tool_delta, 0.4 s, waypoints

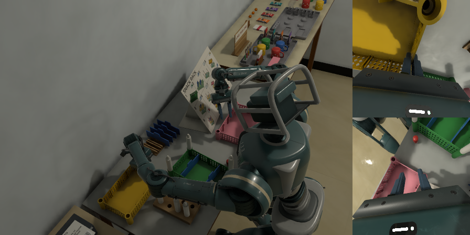R 128 1125 1133, 10 85 -51, -98 1 -19, 34. L -263 1257 918, 22 96 -14, 52 1 86, 5. Base. Camera 1291, -7 70 71, 99 10 0

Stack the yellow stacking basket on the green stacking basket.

L499500497500500500495 B500500500
